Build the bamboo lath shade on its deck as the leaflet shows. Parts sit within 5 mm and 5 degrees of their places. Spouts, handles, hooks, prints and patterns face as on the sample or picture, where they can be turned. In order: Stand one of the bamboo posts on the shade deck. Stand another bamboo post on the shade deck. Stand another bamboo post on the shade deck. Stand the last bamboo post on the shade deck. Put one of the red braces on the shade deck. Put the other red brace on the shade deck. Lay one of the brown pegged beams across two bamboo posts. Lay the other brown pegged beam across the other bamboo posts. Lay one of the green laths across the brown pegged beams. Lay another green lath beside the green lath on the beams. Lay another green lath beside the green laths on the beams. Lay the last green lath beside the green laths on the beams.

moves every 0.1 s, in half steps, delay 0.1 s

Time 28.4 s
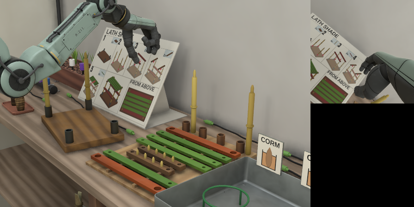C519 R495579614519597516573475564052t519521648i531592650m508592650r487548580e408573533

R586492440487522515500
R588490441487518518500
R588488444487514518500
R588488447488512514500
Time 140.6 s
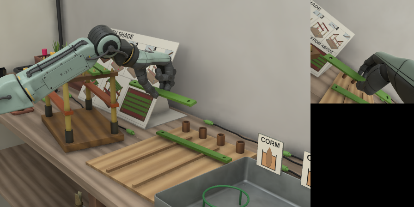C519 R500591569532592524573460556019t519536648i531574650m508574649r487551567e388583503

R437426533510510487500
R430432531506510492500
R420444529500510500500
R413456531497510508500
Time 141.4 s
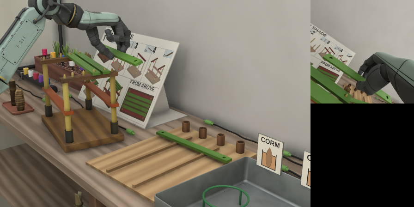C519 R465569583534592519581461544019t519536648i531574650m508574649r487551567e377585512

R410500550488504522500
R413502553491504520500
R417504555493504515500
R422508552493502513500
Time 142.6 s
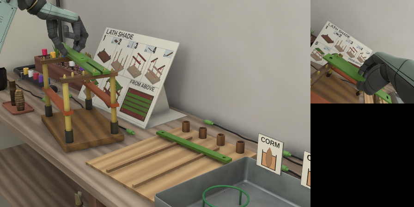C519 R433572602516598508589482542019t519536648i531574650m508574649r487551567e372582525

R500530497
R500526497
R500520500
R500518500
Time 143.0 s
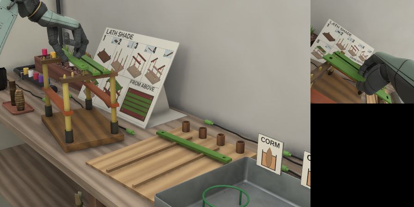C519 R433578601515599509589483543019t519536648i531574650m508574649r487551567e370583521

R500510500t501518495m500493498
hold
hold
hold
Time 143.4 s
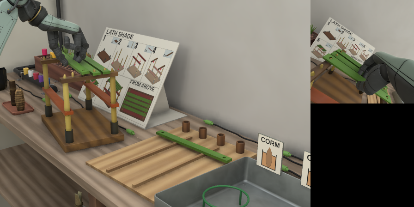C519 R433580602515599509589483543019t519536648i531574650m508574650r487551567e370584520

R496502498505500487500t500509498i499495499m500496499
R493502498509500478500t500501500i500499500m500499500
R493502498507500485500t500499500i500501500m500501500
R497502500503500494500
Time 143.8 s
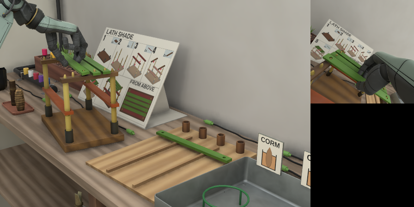C519 R432580601524596512587473542021t519535649i531575650m508575650r487551567e366586515

Rt500500499i500501500m500501500
Rt500499500i500501500m500501500
R500500500t500496500i500505500m500505500r500500501
R499498499i500506500m500506500r500498506
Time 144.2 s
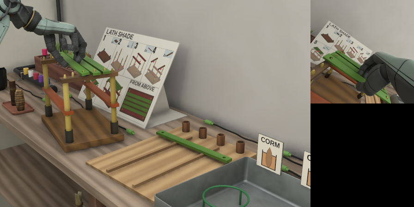C519 R432580602525596513586472542024t519533649i531576650m508576650r487551567e365586515

Rt501498500r500497508
R500496500r500497508
R500478500r500499506
R503456497r500500504
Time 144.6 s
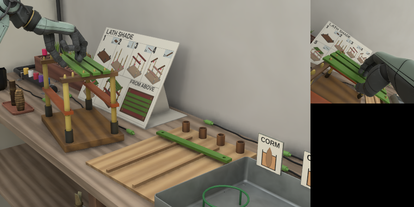C519 R432580601525596513586472542032t519530649i531582650m508582650r487548576e366586516

R519446488502498496500
R537450475503498492500r500500502
R559456460507498485500
R576462449513498476500
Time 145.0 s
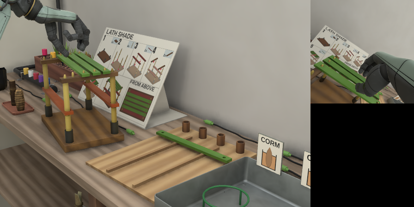C519 R438568598530594515584467542032t519530649i531582650m508582650r487548579e369585517

R586480445515496472500
R587496447515494472500
R589512448512494478500
R590528450507494485500
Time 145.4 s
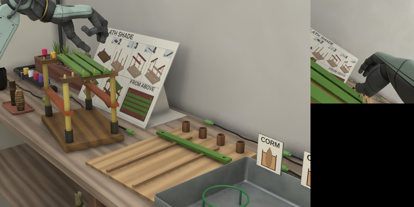C519 R455564588544586525576449541032t520530649i531582650m508582650r487548580e369587507

R592540454503494494500
R591548457500492500500
R587556461499490501500
R584564464497490506500
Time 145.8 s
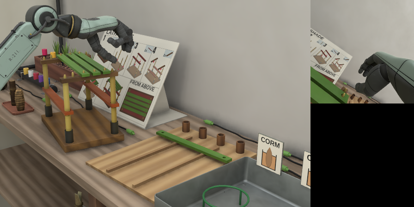C519 R478573577547583530570444544032t519530649i531582650m508582650r487548580e373588501

R581570466493492510500
R578572472488492514500
R576576475487490518500
R574578476484492521500
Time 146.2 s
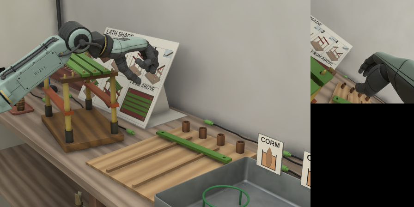C519 R495588570537589528571454553032t520530649i531582650m508582650r487548580e385584502

R571578479483494522500
R567576483483494522500
R563574484484494518500
R558572486486496514500
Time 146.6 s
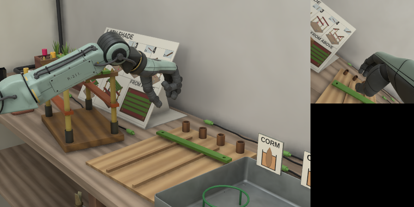C519 R510606565520596518574473562032t519530649i531582650m508582650r487548580e402577505

R553568488487496512500
R548562487490498510500
R546558487493498507500
R540550490494498506500
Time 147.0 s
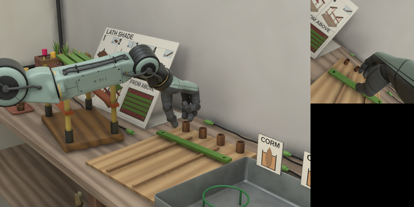C519 R520619562512599511574484565032t519530649i531582650m508582650r487548580e412570506

R534538489
R521524493497500500500
hold
hold
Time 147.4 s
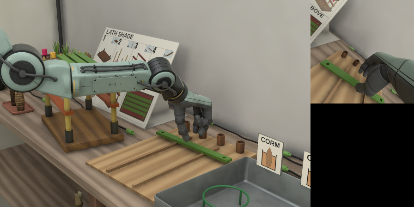C519 R527627560509599508574488566032t519530649i531582650m508582650r487548580e421562508

R496500501500500500500
hold
R501508501
R501518501
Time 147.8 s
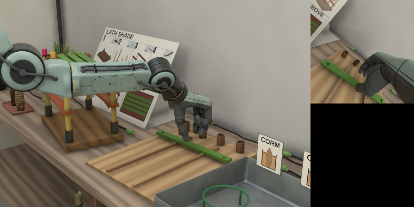C519 R527627560509599508574488566032t519530649i531582650m508582650r487548580e421562508

R500522500
R500522500
R500522500
R500520500
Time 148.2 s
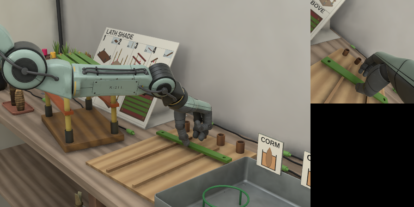C519 R527632560509599508574488566032t519530649i531582650m508582650r487548580e422561508

R500514500
hold
hold
hold
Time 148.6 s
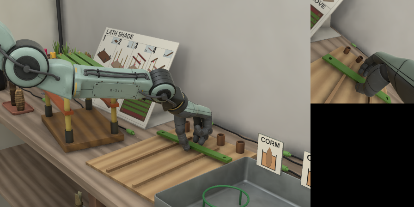C519 R527635560509599508574488566032t519530649i531582650m508582650r487548580e423560508

Rt500503500i500496500m500496500
Rt500505500i500494500m500494500
Ri500494500m500494500
Rt500504500i500494500m500494500
Rt500501500i500494500m500494500
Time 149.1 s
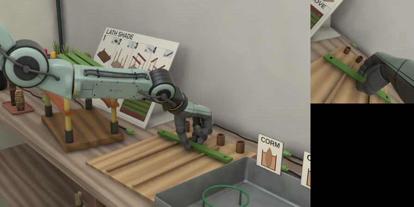C519 R527635560509599508574488566022t520534649i531576650m508576650r487548580e423560508

Rt500502499i500498499m500498499
Rt501510497i499496498m500497497r500501498
Rt502518495i499494497m500495496r500500496
Rt502519495i498492498m499493497
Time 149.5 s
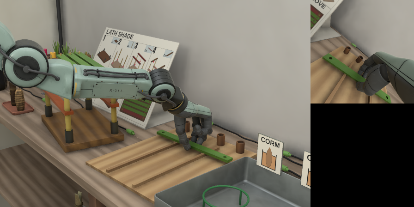C519 R527635560509599508574488566020t520535648i531574650m508574649r487549578e423560508

Rr500500496
Rt501517495r500500497
Ri499491497m500492497r500500497
Rr500501497
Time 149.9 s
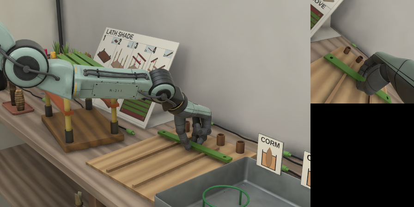C519 R527635560509599508574488566019t520536648i530574650m508575650r487548574e423560508

R500498500
R500494500r500501497
R500492500
R500490500r500501497
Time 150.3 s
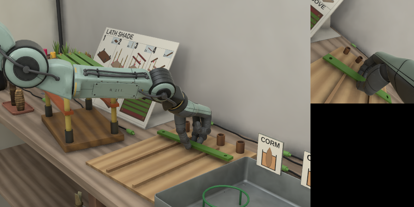C519 R527634560509599508574488566019t519536648i531574650m508575649r487550570e423560508

R499484501
R496472501
R487462507501500499500r500501499
R476452515504502496500
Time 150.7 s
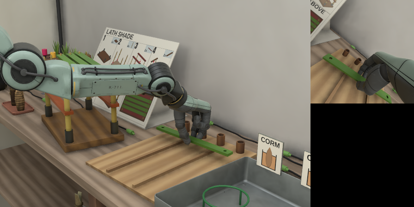C519 R526628561510599508574487566019t519536648i531574650m508575649r487551568e420563508

R463448522504502496500
R456442523504502493500
R451438527507502490500
R448434527512502489500
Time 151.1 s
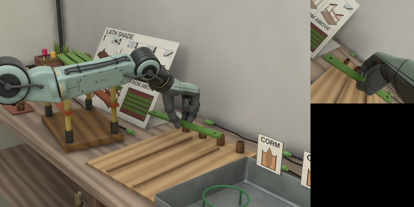C519 R518617565514598512574481564019t519536648i531574650m508575649r487551567e411570507

R446426527514504486500
R440420527515506483500
R437418527517506481500
R436416525519506479500
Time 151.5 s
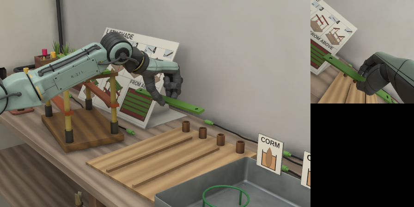C519 R506600571527594521573466559019t519536648i531574650m508575649r487551567e397579506

R434416524516506479500
R432418521513508482500
R427422522510508487500
R422428525506508494500
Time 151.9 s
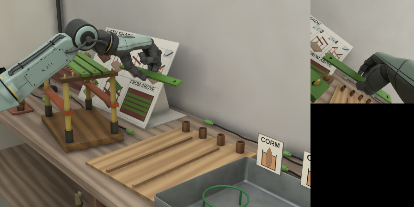C519 R492582576542586529570449550019t519536648i531574650m508575649r487551567e383585504

R413440528500510503500
R409450529496510507500
R403462532491508514500
R400474535487506521500
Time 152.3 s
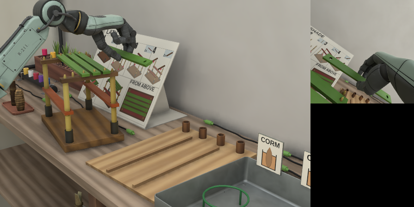C519 R473569582542587526575451545019t519536648i531574650m508575649r487551567e376586505

R402484536485506525500
R402490539487506527500
R400500540487504524500
R400506540488502522500
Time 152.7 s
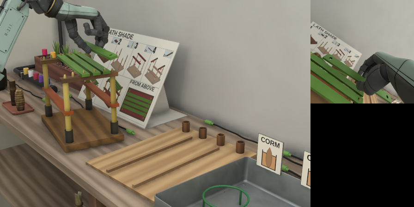C519 R450566589527595516584468544019t519536648i531574650m508575649r487551567e375584514

R402512539491502517500
R410516536493502513500
R433522528494502508500
R457520519497502506500
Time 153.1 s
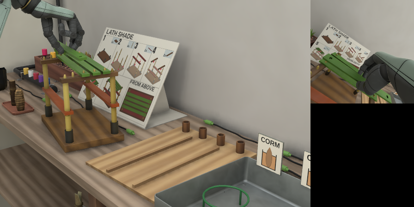C519 R429569596518598509588480544019t519536648i531574650m508575649r487551567e370583521

R479512509
hold
hold
hold
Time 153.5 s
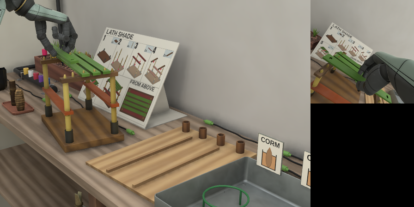C519 R425572598516598508588482544019t519536648i531574650m508575649r487551567e368583522

R500514500500500503500
R500528500500502503500
R501530499500504500500
R500526500
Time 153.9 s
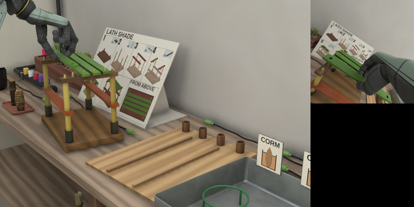C519 R425576598515599508589483542019t519536648i531574650m508575649r487551567e367584519

R499522499
R500516500
R500510500
hold
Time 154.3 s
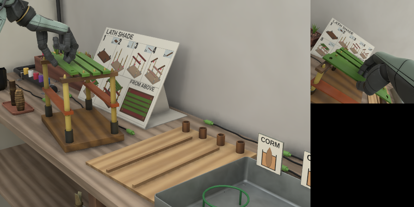C519 R425580598515598508589483542019t519536648i531574650m508575649r487551567e366585517

hold
R496502498503500489500t501508498i499496499m500496499
R493504496506500478500t500499500i500499500m500499500
R494502497506500483500i500501500m500501500
